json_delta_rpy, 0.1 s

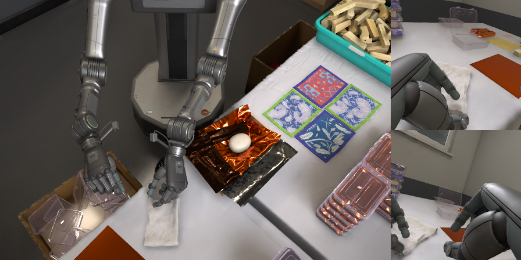R 912 -154 828, 53 48 -70, 76 10 64, 8, tips 18 37 148, 19 74 149, 7 52 88, -12 48 78, -25 46 71. L 915 -51 779, 37 -59 -72, -88 -46 -9, 14, tips 18 -33 148, 18 -79 149, 8 -51 88, -12 -48 76, -25 -47 71. Camera 1337 61 1842, -55 2 -84, 1 100 2

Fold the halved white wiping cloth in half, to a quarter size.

{"right": {"grip": 0.08}, "left": {"position": {"x": -1.2, "y": -0.6, "z": 0.0}}}
